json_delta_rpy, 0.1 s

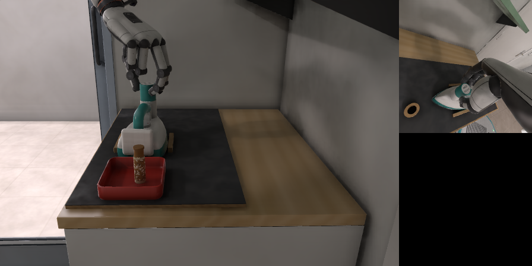R 708 -39 952, 1 0 -100, 3 -100 0, 38, tips 16 39 175, 35 98 178, 9 100 177, -15 60 80, -31 59 72. Base. Camera 84 -648 1157, 76 54 -36, 58 -82 1

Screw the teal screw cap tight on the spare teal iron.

{"arm": {"grip": 0.42, "thumb": {"thumb_x": 1.9, "thumb_y": -1.4, "thumb_z": 0.0}, "index": {"index_x": -1.5, "index_y": 1.5, "index_z": 0.1}, "middle": {"middle_x": 0.0, "middle_y": -1.1, "middle_z": 0.0}, "ring": {"ring_x": 0.0, "ring_y": -2.3, "ring_z": 0.2}}}
